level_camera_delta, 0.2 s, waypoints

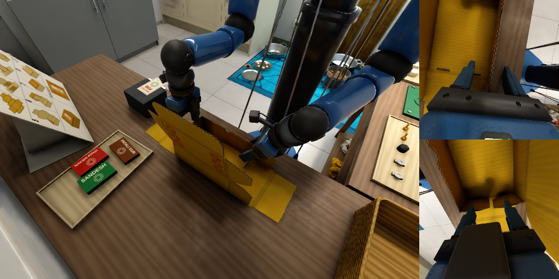R -60 466 433, 5 100 -4, -60 0 -80, 65. L 138 506 365, -39 87 30, 60 0 80, 60. Base. Camera 1308, 2 78 63, 100 -2 0

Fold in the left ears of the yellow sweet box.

R499506499500500499501 L521500473516499521500 B500500500
